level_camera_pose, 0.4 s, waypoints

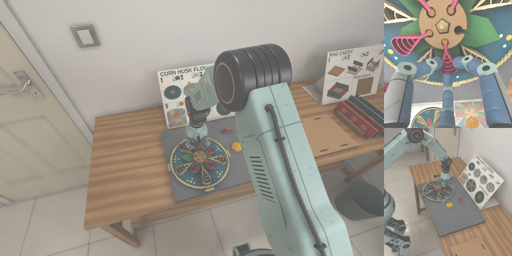R 20 692 490, 1 100 0, -93 1 37, 20, tips 0 -18 146, 15 9 146, -16 9 146. Base. Camera 755, 0 76 65, 100 0 0
R505673373501600500407501537020t500500500i500500500m500500500 B500500500

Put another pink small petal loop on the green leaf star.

R505673372501600500407501537019t500499500i501501500m499501500
